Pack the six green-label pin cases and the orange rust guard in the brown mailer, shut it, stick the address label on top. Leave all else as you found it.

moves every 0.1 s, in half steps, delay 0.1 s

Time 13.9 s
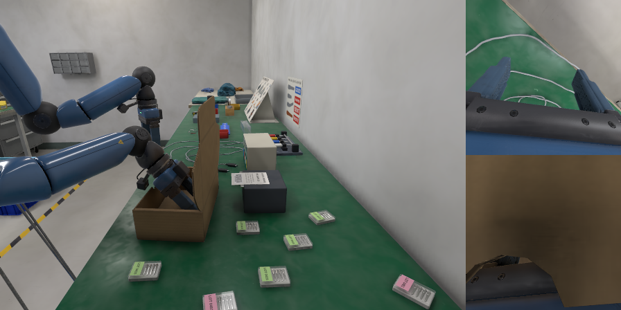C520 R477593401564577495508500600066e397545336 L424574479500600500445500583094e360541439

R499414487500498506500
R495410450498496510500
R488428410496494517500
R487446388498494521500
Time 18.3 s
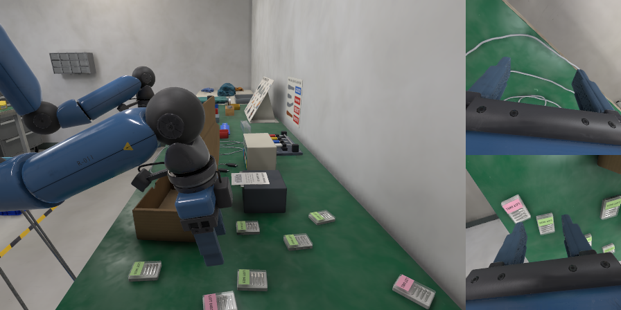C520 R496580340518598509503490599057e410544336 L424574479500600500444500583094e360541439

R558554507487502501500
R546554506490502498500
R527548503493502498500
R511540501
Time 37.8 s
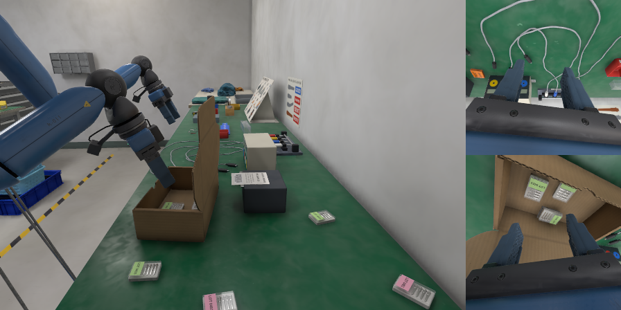C520 R457568389535592514448507585066e388544326 L440559509545589504509491599056e363536453

R500500500
R500500500500500500500
B500501499
B501503494
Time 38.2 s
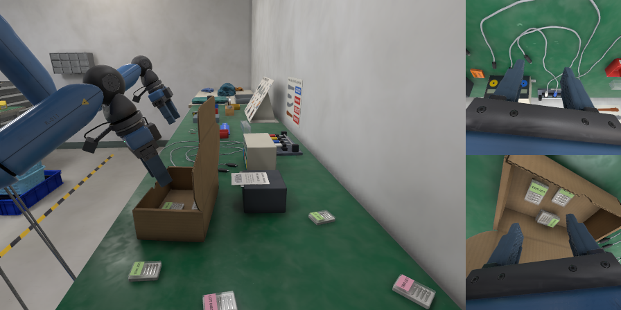C520 R457568390534593514447507585066e388544326 L441559509545589504509491599056e363536453

R500498500 B502507486
B504511478
B506515470
B507519463
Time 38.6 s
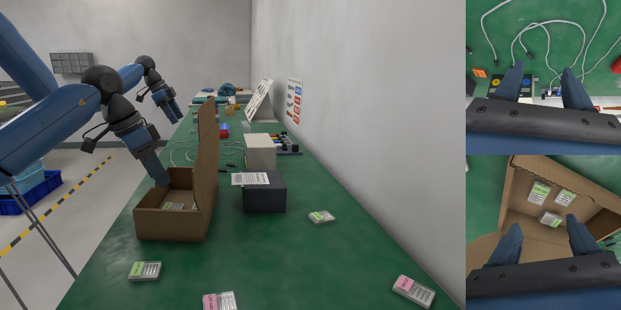C520 R457568387535593512452507587066e384544328 L447559508545589502514491599056e367536457

B508523456
B509526449
B511528443
R500500500 B512531437
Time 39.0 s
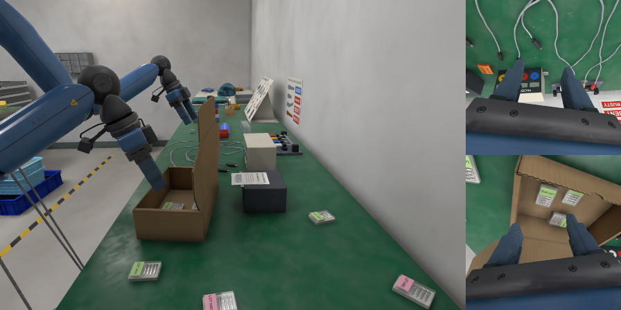C520 R456568383537593507465507593066e375544335 L463559503545589495528491595056e378536465

B513533432
B514535428
B516537425
B516539423
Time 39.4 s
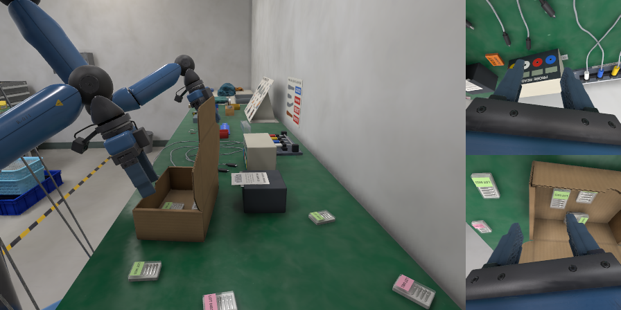C520 R454568376537593499486507599066e364544347 L486559492543589486548491587056e396536473

B516539421
B516540419
B516540419
B516539420
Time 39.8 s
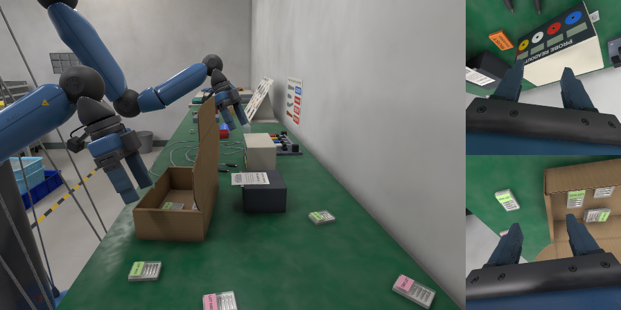C520 R450568370536593491507507599066e357544359 L507559477538589477566491575056e412536477

B516538421
B516538423
L501500499 B515537426
B514535430
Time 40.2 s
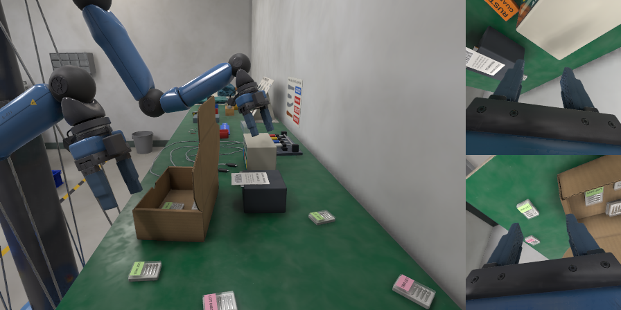C520 R444568363532593482534507594066e351544380 L527559450531589467584491554056e438536476

B512532435
B511529440
B510527446
B509524452
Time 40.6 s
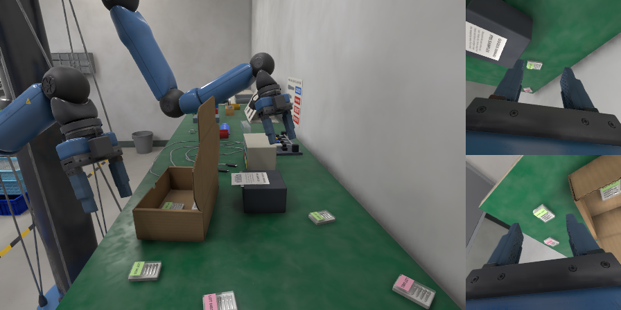C520 R438568360528593475552507585066e350544394 L537559429524589462593491537056e454536472

B508520459
B506517466
B504513474
B503509481
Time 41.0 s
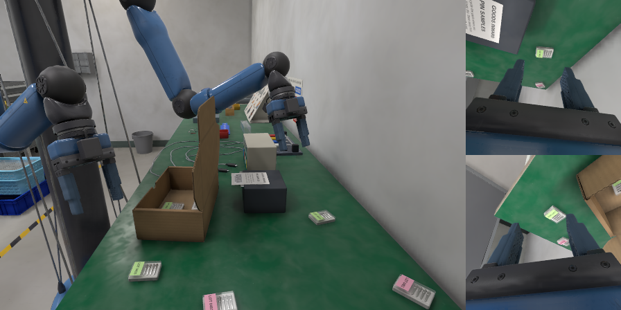C520 R435568358525593472562507578066e351544402 L542559415519589459596491525056e463536468

B502505489
hold
hold
hold
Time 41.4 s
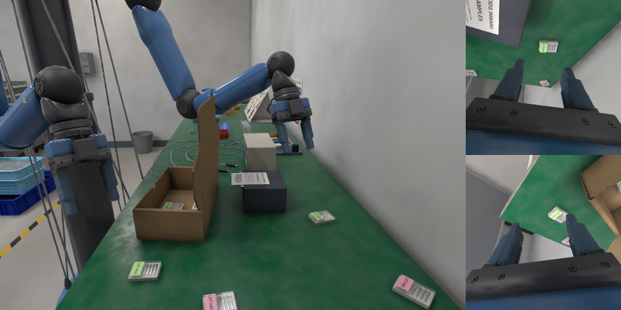C520 R433568358524593472564507577066e351544403 L542559411518589459597491522056e464536467

hold
hold
R531508475503492503490 L526528479502498511516
R563518448507484507500 L553556457506498522500
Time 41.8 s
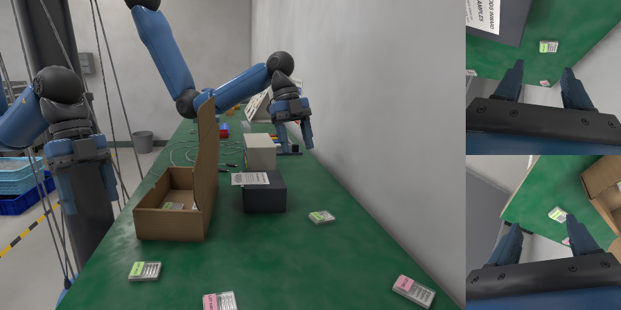C520 R434568357524593472563507577066e355544402 L542560411517590459597492523056e467535465

R582524433508480509500 L555578442509496519500
R587526429509478510500 L545594434508494512500
R582522430508478509500 L530598435507492505500
R578520434508478506500 L518594440506492497500
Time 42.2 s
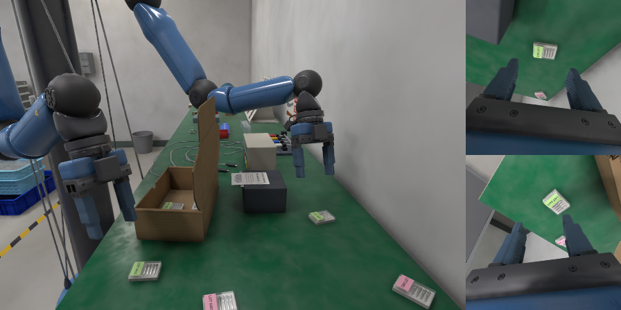C520 R452573342521596482550505587056e377543390 L553579398507593465597503526072e480524455

R575518437508480506500 L506580462
R572518440507480505500 L501566486502498496500
R548512461504486502500 L500542497
R518504487 L500516500
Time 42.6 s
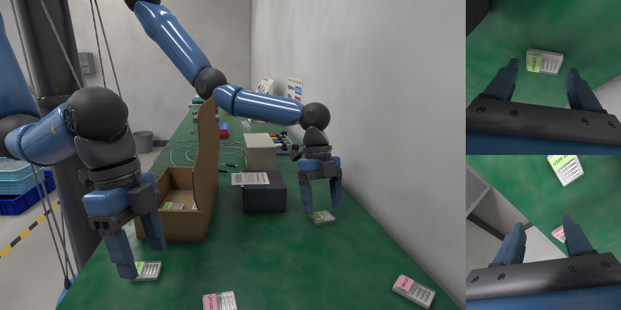C520 R466577330519598490537502593056e391538379 L555594391509594467596501529072e483519450

hold
R497498503
hold
hold
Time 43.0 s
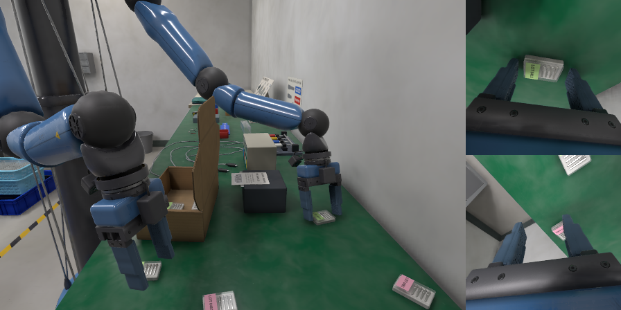C520 R469578328519598491535502594056e393537377 L555596391510594467596500529072e484519450

L500500500500500500475
hold
hold
hold
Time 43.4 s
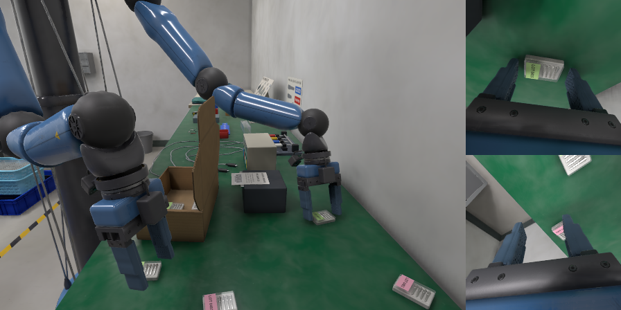C520 R469578328519598491535502594056e393537377 L555596391510594467596500529072e483519450

hold
L500500500
hold
hold
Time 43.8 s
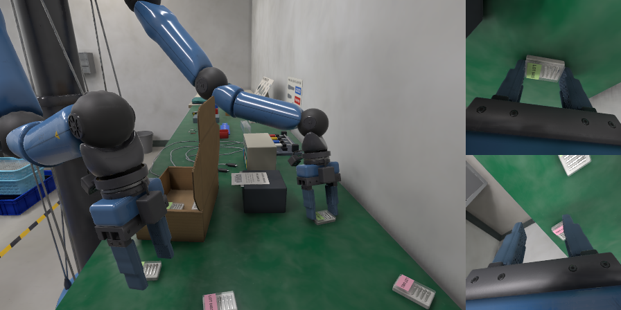C520 R469578328519598491535502594056e393537378 L555596391510594467596500529052e483519450

L500486503500500500494
L500452506500500503500
L490426522500504506500
L476422557500508508500
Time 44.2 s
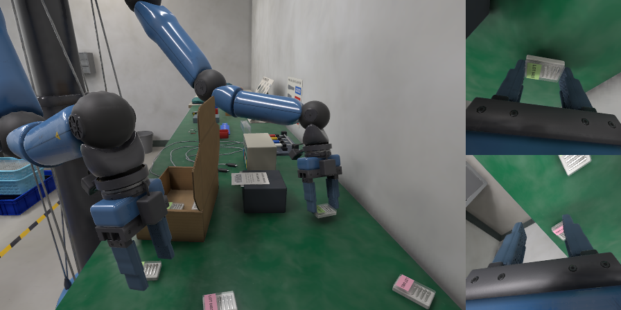C520 R469578328519598491535502594056e393537378 L554587393508594467596502528052e481522453

L459432586501510510500
L446444595501512507500
L435456592500512503500
L424464586503512497500
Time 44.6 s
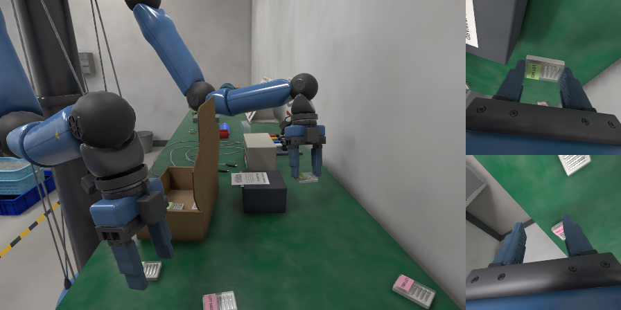C520 R469578328519598491535502594056e393537378 L543574412502594467598505520052e471533465

L417470581505510493500
L413476580505510490500
L410480579506510489500
L411484581506508489500
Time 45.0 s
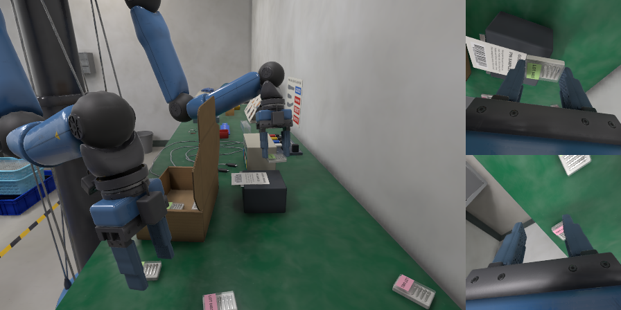C520 R469578328519598491535502594056e393537377 L525568430507595470599497513052e452542475

L411488581506508489500
L413490582506508489500
L410492579508508490500
L402498573509508495500
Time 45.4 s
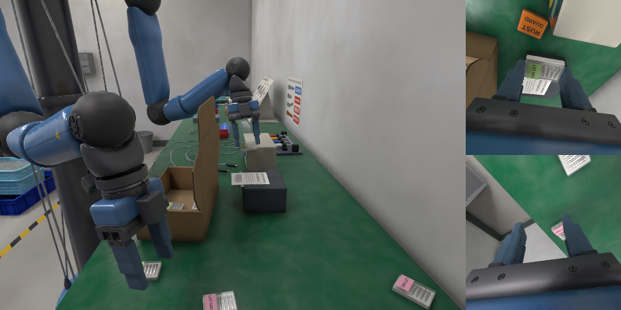C520 R469578328519598491535502594056e393537378 L505565448514595473599488507052e429545484

L391506556510508499500
L383512526507508505500
L384514489503506506500
L399514446497506506500
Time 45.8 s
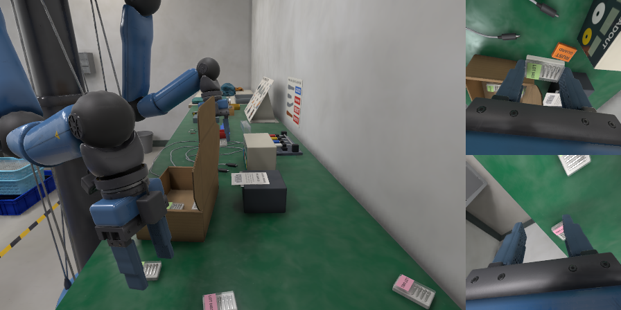C520 R469578328519598491535502594056e393537378 L481567454512597477599488502052e405541492

L420514413493508507500
L445516393490508509500
L466526385488508511500
L480546389490508512500
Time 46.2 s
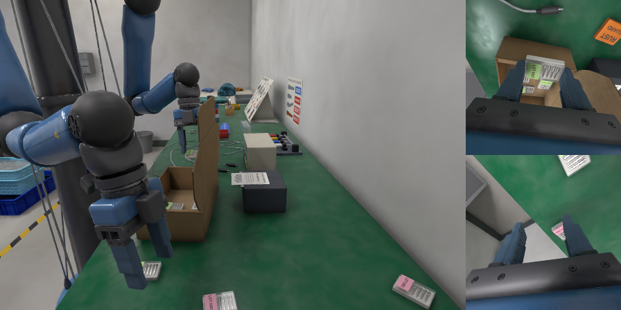C520 R469578328519598491535502594056e393537378 L467571433505596471600494497052e410541502

L489566402491508511500
L493588430493506507500
L496592460494504505500
L499572484
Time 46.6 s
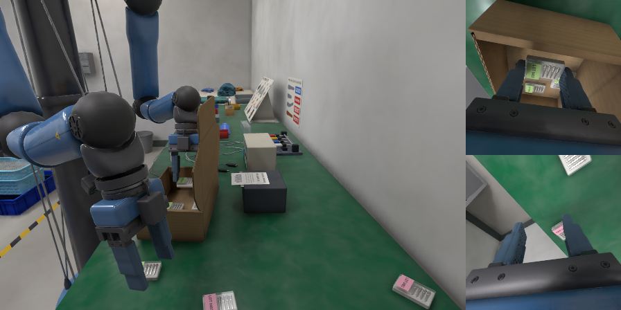C520 R469578328519598491535502594056e393537378 L466589417497594467600500492052e417543498

L500546497
L500522503
hold
hold
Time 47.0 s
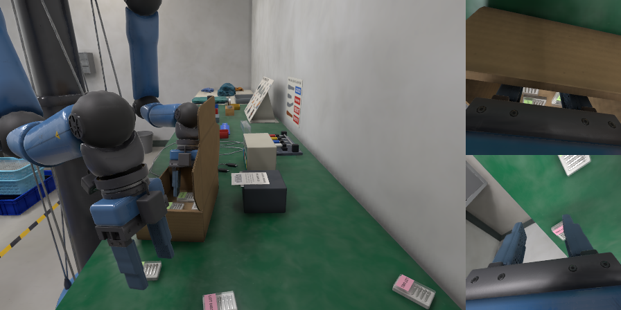C520 R469578328519598491535502594056e393537378 L466595417497594466600500492052e417543499

L501500499500500500514
hold
L500500500
hold
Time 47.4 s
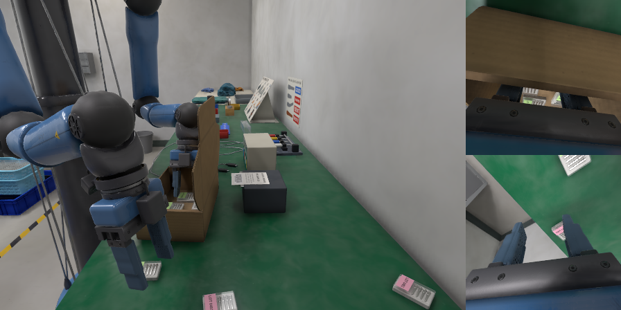C520 R469578328519598491535502594056e393537378 L466595417497594466600500492053e417543498

hold
hold
L500496500
L497470500
L497438500
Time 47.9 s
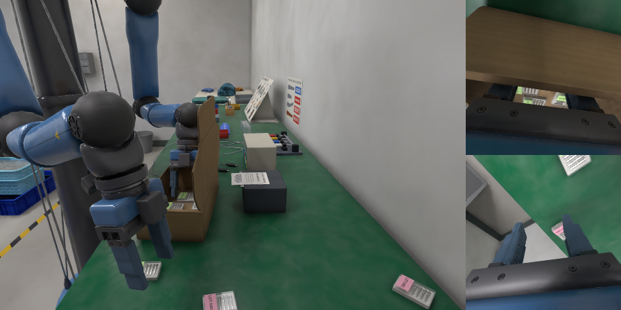C520 R469578328519598491535502594056e393537378 L466594417497594466600500492066e417543498

L490422498
L480418493501502499500
L475420493
L476424495503502500500
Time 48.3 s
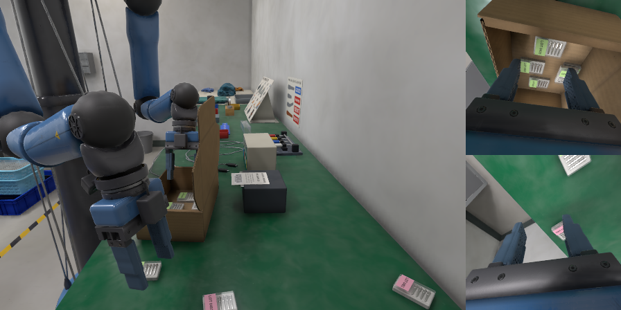C520 R469578328519598491535502594056e393537378 L463577416498594467600499491066e419543498

L486450497
L496482498
hold
L500500500
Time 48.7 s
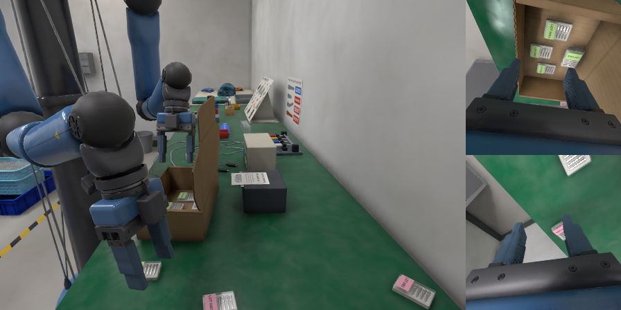C520 R469578328519598491535502594056e393537378 L460568415497595468600500491066e421544496

hold
B497497503
B490492511
B482485520
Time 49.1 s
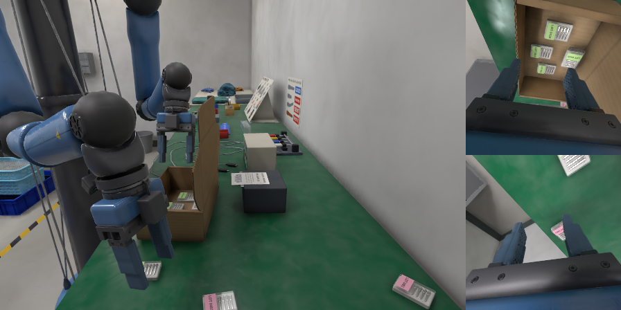C520 R469578329518598492534502594056e392537378 L459568416497595468600500492066e418544496

B475478527
B470473533
B466469538
B464467541
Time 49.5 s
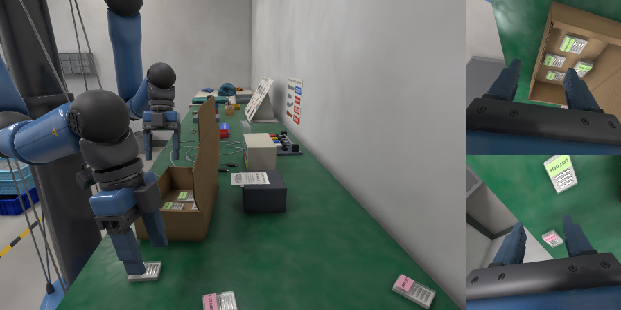C520 R463578337520598493524502597056e383537378 L444568423501595467600500502066e397544498

B463467542
B464468541
B467470538
B471474533
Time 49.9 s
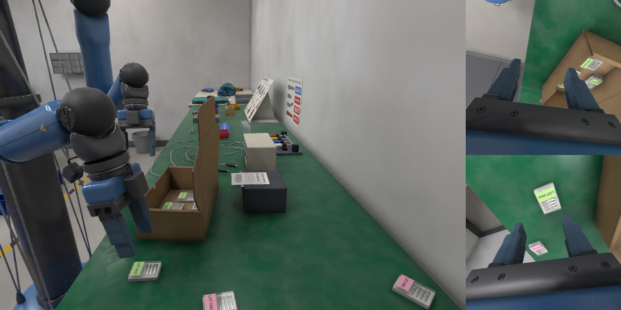C520 R455578346520598496512502599056e371537377 L426568429505595468599500515066e370544498

B476479527
B483485520
B490491512
hold
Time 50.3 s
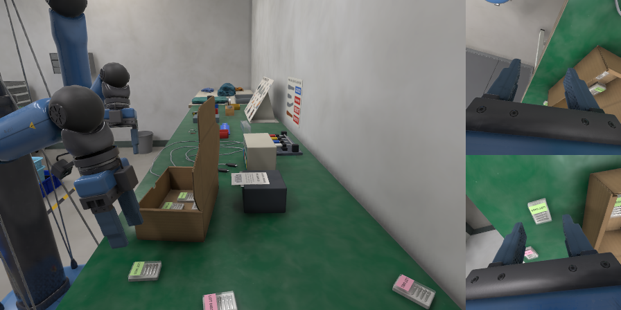C520 R451578350521598497506502600056e365537375 L416568431507595468598499521066e357544497

hold
hold
hold
hold
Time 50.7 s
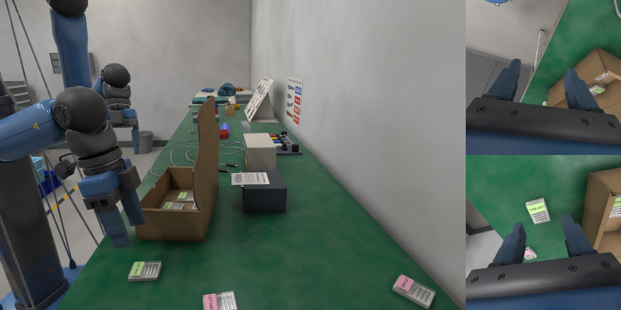C520 R452578351520598497505502600056e365537375 L417568431507595468598500521066e356544496

hold
hold
hold
hold
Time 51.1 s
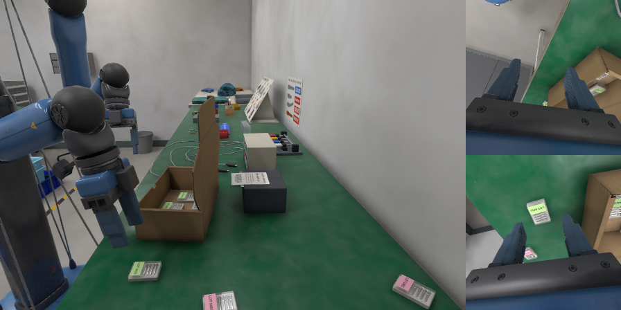C520 R451578350521598497506502600056e365537375 L417568431507595468598500521066e356544496

R514528495501494501500 L543500518501502499507
R526556487501490504500 L583500532506504497500
R532566482501490504500 L603500539509506498500
R529562484503490503500 L610502540509506498500
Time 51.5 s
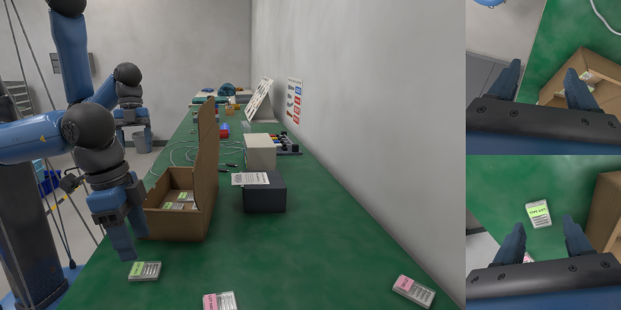C520 R456588348518598499500501600056e369535373 L432568437507595471598498518070e364545489

R517550492501494501500 L611502542507506496500
R504536499500498500500 L603500541507506496500
R496518501 L562498527
R496504501
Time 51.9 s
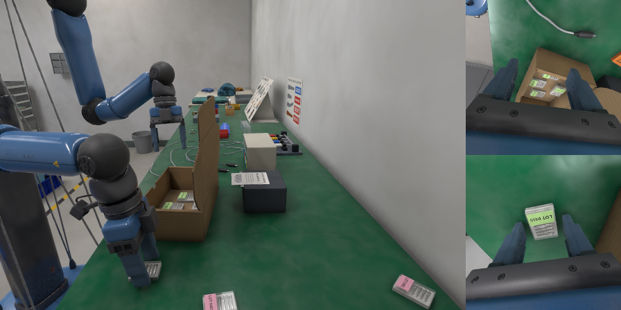C520 R458596347517599501497500600056e372533372 L452568444508596475599496514073e377544484

hold
hold
L500500500
hold
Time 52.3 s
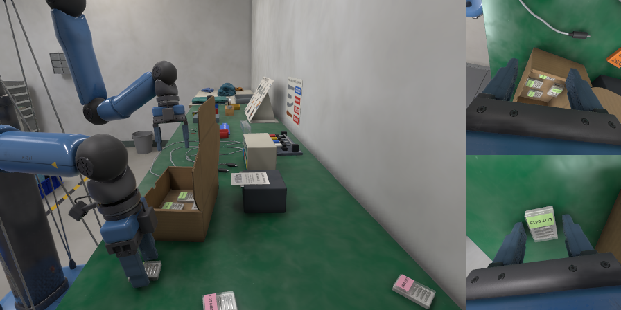C520 R458596347517598501497500600056e372533372 L452568445508597475599495514073e378544483

R500500500500500500476
hold
hold
hold
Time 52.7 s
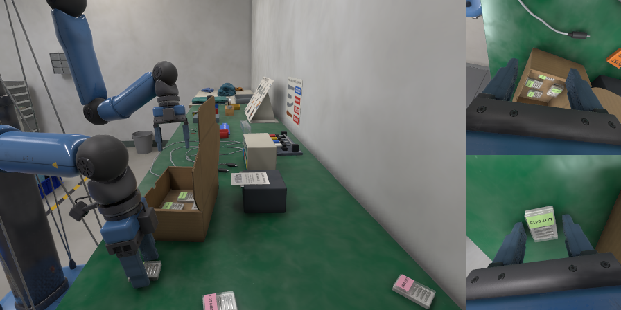C520 R458597347517598501497500600051e372533372 L452568445508597475599495514073e378544483

hold
hold
R501482504 L520500507501502499500
R502450511500500500494 L554500521504504499500
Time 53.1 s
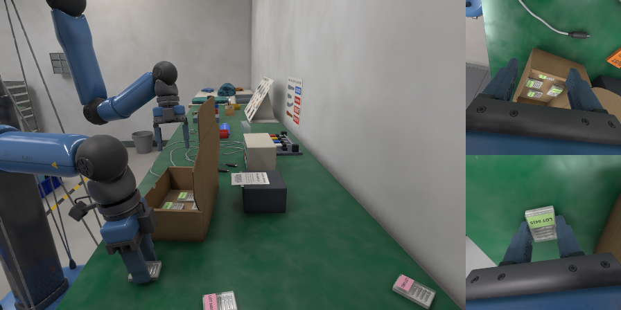C520 R458595347518598501497500600037e372533372 L454568445509597476599495514073e380544483

R504432529500502500500 L581498532507506499500
R508430550500504500500 L592498535508506500500
R510430564500506500500 L596496531510508502500
R511428568500506500500 L598492524510508502500
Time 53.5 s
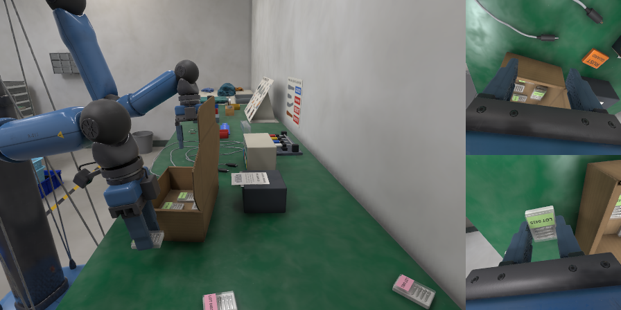C520 R459580357518598500500500600037e372534376 L473568452506598481600495508073e397540480

R512442576500506500500 L597488514510510505500
R512468587500506500500 L599486504511510509500
R510500588501506501500 L595492494512508510500
R511530580501506501500 L587508480511506509500
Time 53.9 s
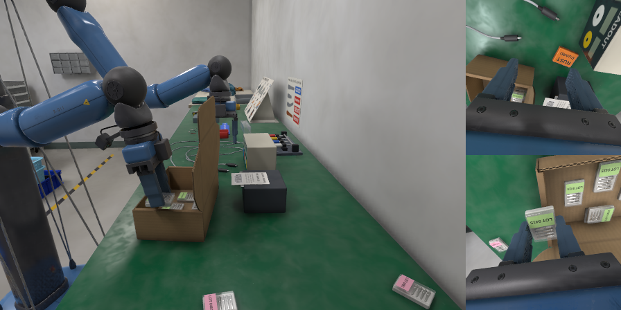C520 R462572373518598499504501600037e374533381 L492566454500599487600500502073e414531477

R510550567 L574528471508504506500
R506566551500504500500 L548560472510502502500
R503572533 L524588478512502495500
R499562514501502499500 L506598486510502491500
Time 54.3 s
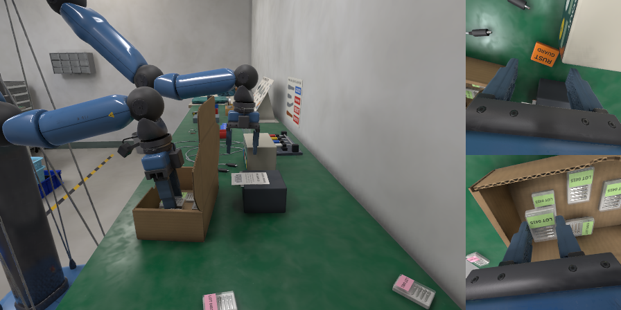C520 R464586387517599498508501600037e374533387 L506579448496600496600504499073e432516471

R498544504 L499592490508502490500
R499522499 L497578494
L497558497
L499528499
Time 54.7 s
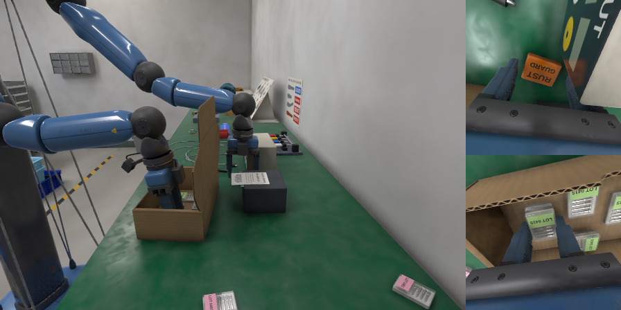C520 R464592388517598499508500600037e373534387 L506595447499600500600501498073e432515469

hold
hold
hold
hold
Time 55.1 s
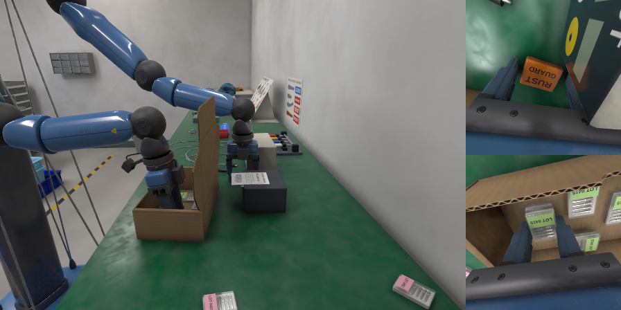C520 R464592388517598499508500600037e373534387 L506597447500600500600500498073e433514468

R500500500500500500520 L500500500500500500474
hold
hold
hold
hold
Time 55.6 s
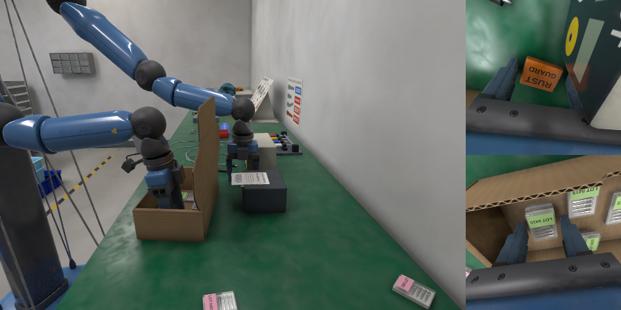C520 R464592388517598499508500600057e373534387 L506597447500600500600500498067e433513468

hold
hold
hold
R500488500 L500488500500498500500
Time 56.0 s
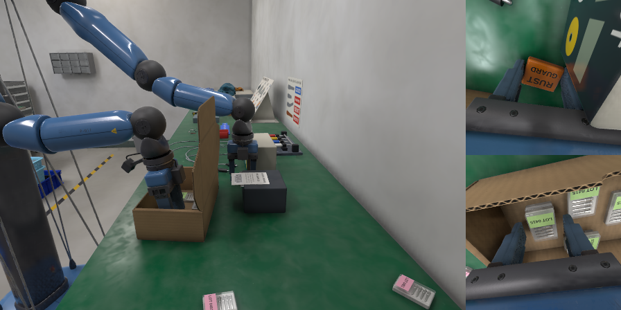C520 R464592388517598499508500600057e373534387 L506597447500600500600500498057e433513468

R499452501500498500500 L499456499499492501500
R500424497501490501500 L497424500494484505500
R502422482503474500500 L494402505490470509500
R504434463506460500500 L485398516487458512500
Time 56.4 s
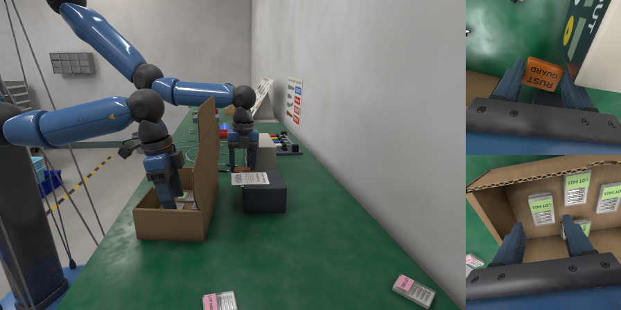C520 R464579386517598501498499600057e375533386 L506582447497600495599504511057e431517470

R505450446506454500500 L469408534488450511500
R506462441507452499500 L448430550493448504500
R503468441509452498500 L426462565499448496500
R500466446509452495500 L406484554501448489500
